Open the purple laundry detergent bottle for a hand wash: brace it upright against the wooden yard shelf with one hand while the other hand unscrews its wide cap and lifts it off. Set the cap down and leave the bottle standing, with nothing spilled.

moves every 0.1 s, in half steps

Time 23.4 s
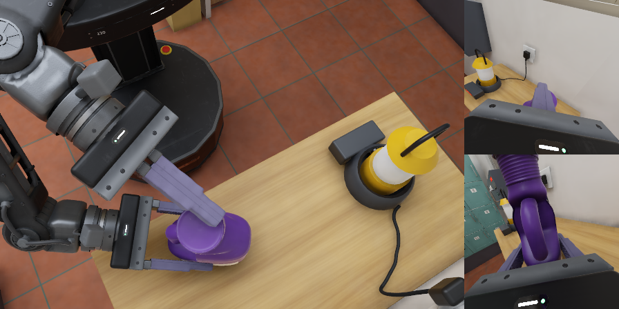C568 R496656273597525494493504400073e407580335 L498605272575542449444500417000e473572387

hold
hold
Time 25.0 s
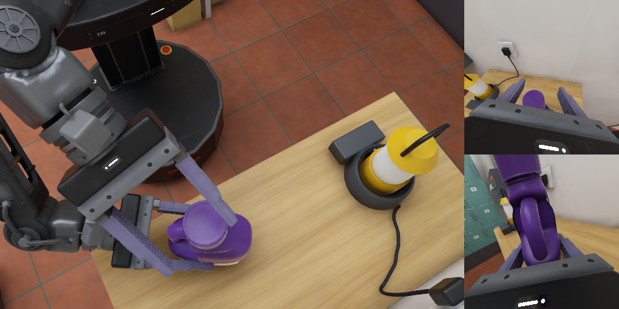C568 R496656273597525494493503400073e407580335 L493608265560560447422527443080e474577383

hold
hold
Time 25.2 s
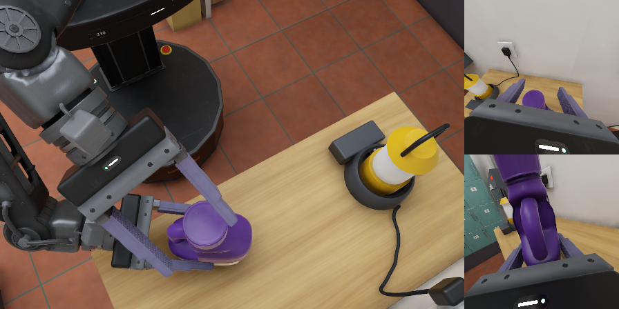C568 R496656273597525494493503400073e407580335 L493608265560560447422527443080e474577383

hold
hold
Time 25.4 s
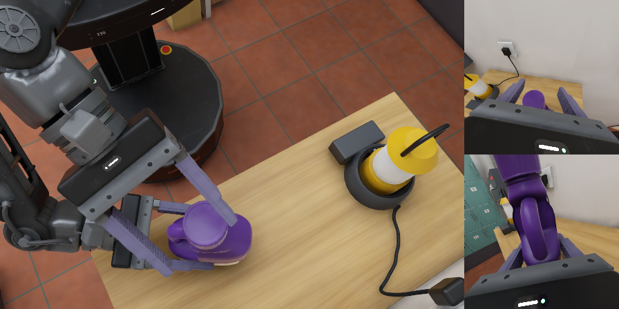C568 R496656273597525494493503400073e407580335 L493608265560560447422527443080e474577383

hold
L504500507494500500500
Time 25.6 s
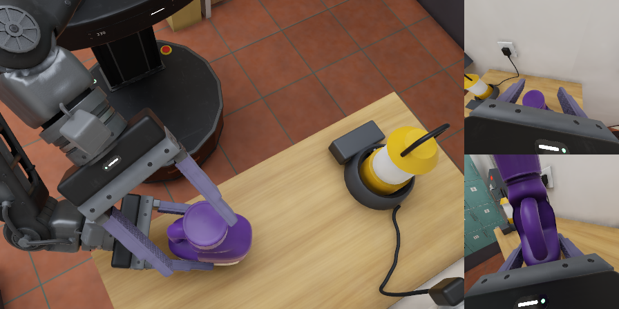C568 R496656273597525494493503400073e407580335 L493608265560559446422526443080e474577383

L507506515486500502500
L510514520479500506500
